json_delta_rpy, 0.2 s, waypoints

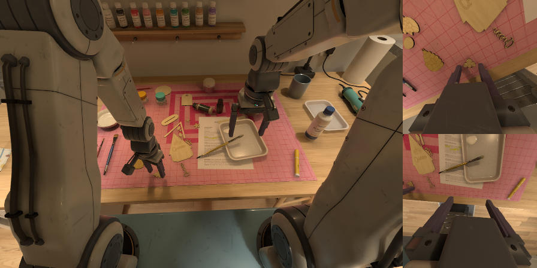R 580 -153 209, 0 0 -100, 0 -100 0, 80. L 552 146 32, 0 0 -100, -42 -91 0, 41. Camera 236 -3 634, 63 -3 -78, -4 -100 0

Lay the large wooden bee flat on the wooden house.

{"right": {"position": {"x": -0.1, "y": 0.1, "z": 0.1}}, "left": {"position": {"x": -1.9, "y": 1.2, "z": -10.1}, "rotation": {"roll": -0.5, "pitch": 0.0, "yaw": 1.5}}}
